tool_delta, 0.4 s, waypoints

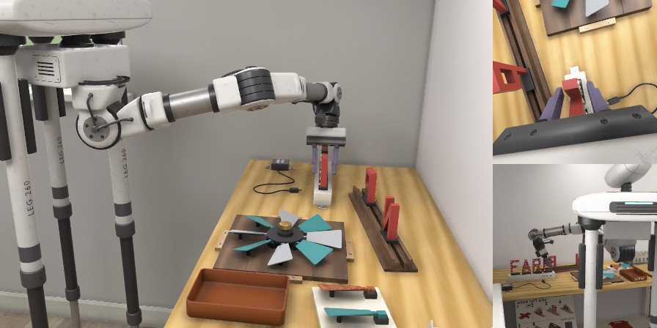R 227 439 1311, -6 91 -41, -99 0 16, 44. Base. Camera 535, 0 31 95, 100 -1 0

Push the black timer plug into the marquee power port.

R528505434513509476500
